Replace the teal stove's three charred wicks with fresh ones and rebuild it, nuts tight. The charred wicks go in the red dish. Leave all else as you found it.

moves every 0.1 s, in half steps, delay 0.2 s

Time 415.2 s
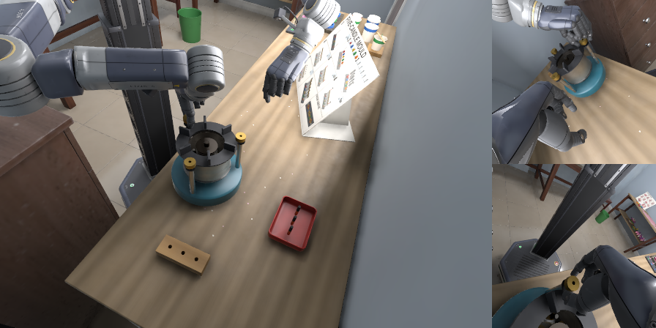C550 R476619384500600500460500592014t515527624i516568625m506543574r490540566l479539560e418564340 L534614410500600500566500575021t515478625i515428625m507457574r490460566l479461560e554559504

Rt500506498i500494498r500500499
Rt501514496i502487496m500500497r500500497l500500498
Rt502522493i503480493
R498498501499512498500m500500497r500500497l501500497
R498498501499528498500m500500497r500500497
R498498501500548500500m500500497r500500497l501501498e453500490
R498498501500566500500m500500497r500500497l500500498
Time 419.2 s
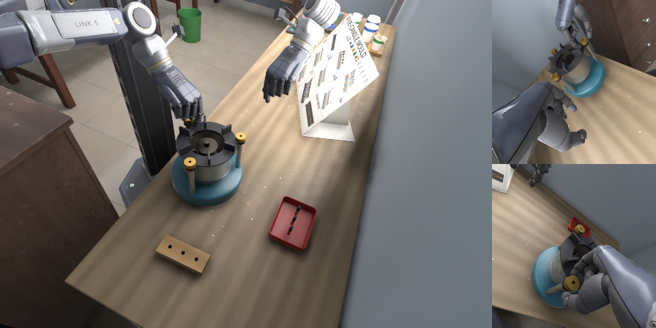C550 R476619385499600499589501454019t516523624i516570626m506544565r490541557l478541552e406554337 L534614409500600500566500575021t515478625i515428625m507457574r490460566l479461560e554559504

R498498501502422499500m500500502r500500502l500500502e458426519
R500498500501434497500m500500502r500500502e477450513
R502498499501442497500m500500502r500500502e484494504
R500498500502444499500r500500502l500500502e484544493
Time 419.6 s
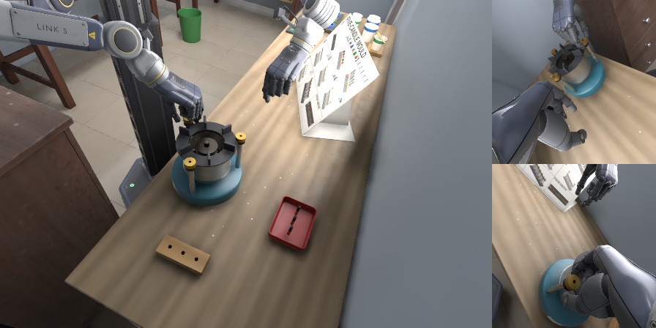C550 R475619384499600499599501515019t516523624i515571626m506543571r490540562l478540556e389542340 L533614409500600500566500575021t515478625i515428625m507457574r490460566l479461560e554559504

R500498500502438499500m500501502r500500502e483592485
R498498501501432497500r500500502e497618488
R496500501500420500500l501500501
R497502503498406501500
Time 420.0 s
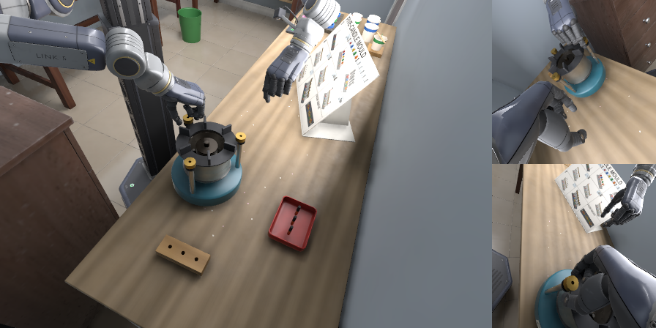C550 R476619384500600500583500556019t516523624i515571626m506543573r490540565l478540558e386550339 L534614409500600500566500575021t515478625i515428625m507457574r490460566l479461560e554559504

R499500503499398498500t499500500
R499500503500398500500l500499501e594518499
R498500501498404501500
R498498501497416499500e585496508
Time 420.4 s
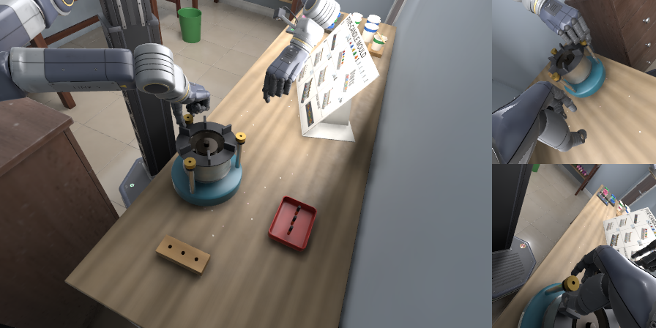C550 R476619384500600501527499596019t515523624i515571626m506543574r490541566l479540559e396567337 L534614409500600500566500575021t515478625i515428625m507457574r490460566l479461560e554559504

R496498501500432500500e570480509
R496500501500450500500
R498500501500470500500
hold
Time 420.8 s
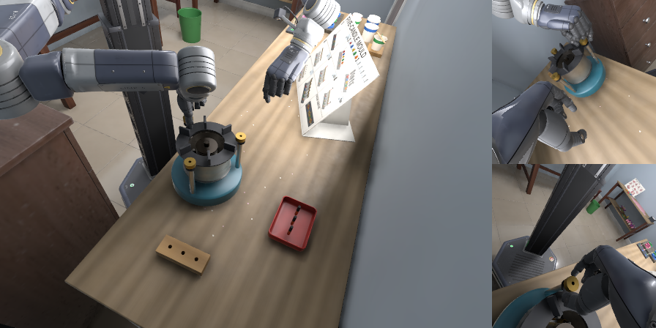C550 R476619385500600501469499595019t515523624i515571626m506543574r490540566l478539560e414565339 L534614410500600500566500575021t515478625i515428625m507457574r490460566l479461560e554559504

hold
hold
hold
hold
Rt500505500i500494500
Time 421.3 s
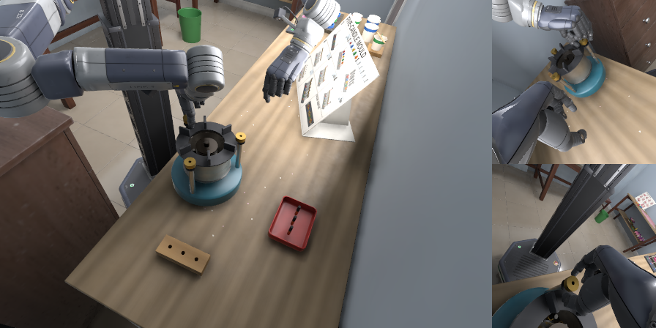C550 R476619385500600501461499592019t515523624i515571626m506543574r490540566l478539560e418565340 L534614409500600500566500575021t515478625i515428625m507457574r490460566l479461560e554559504

hold
Rt500505500i500493500
Rt500501500i500497500
Rt501508498i502490497m500500499r500500499l501501499
Rt502516495i503483494m500500497r500500497l501500497
R496500500500502500500t502520494i503480493l501500497
R496498500500516500500t502520494i503480493m500500497r500500497e483496496
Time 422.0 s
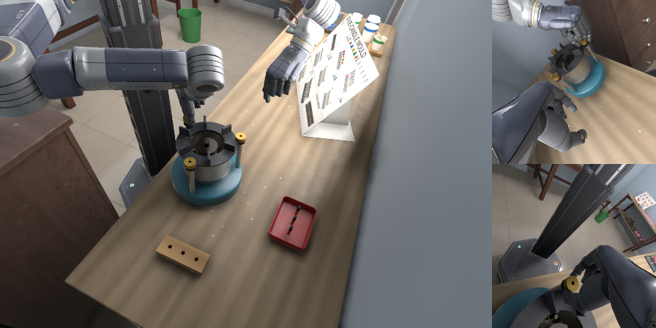C550 R476619385500600501461499592011t515528624i515564626m506543573r490541565l479539559e418565340 L534614410500600500566500575021t515478625i515428625m507457574r490460566l479461560e554559504

R496498500498536501500m500500497r500500497l501500497
R496498500497556499500t502520493m500500497r500500497e444500490
R497498499499572498500t504520493i503480492m500500497r500500497l500500498
R497498499502588499500m500500497r500500497l500500498e418496494
